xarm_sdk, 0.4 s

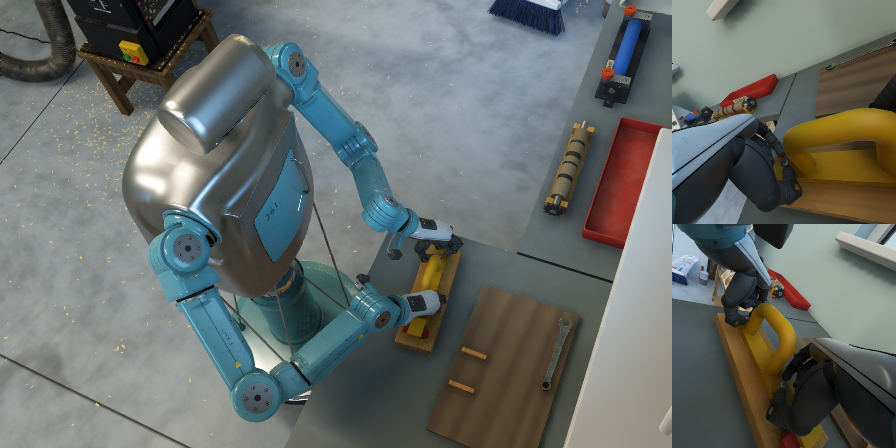R 474 -68 32, -7 16 -98, 82 57 4, 9, tips 18 30 106, 18 64 108, 6 43 70. L 471 75 32, 13 -13 -98, -82 -57 -3, 9, tips 18 -30 107, 18 -64 108, 6 -43 69. Base. Camera 740 -649 1473, -32 43 -84, 92 36 -16
right.set_servo_cartesian([473.6, -68.0, 31.6, 177.9, -9.8, 125.2])
right.set_gripper_position(76)
right.move_thumb(17.8, 30.1, 106.2)
right.move_index(18.4, 64.0, 108.3)
right.move_middle(6.3, 43.3, 70.1)
left.set_servo_cartesian([471.1, 75.4, 31.9, -178.1, -10.2, -55.5])
left.set_gripper_position(81)
left.move_thumb(17.9, -29.5, 106.9)
left.move_index(17.9, -63.9, 108.2)
left.move_middle(6.0, -43.3, 69.5)
base.move(0.0, 0.0, 0.0)

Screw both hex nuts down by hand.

right.set_servo_cartesian([473.6, -67.6, 31.8, 178.0, -10.1, 126.1])
right.set_gripper_position(13)
right.move_thumb(17.8, 35.1, 106.2)
right.move_index(18.4, 58.0, 107.2)
right.move_middle(6.3, 43.3, 73.0)
left.set_servo_cartesian([470.9, 74.8, 32.3, -178.1, -9.8, -55.7])
left.set_gripper_position(20)
left.move_thumb(17.9, -34.8, 106.8)
left.move_index(18.9, -59.1, 108.2)
left.move_middle(6.0, -43.3, 73.1)
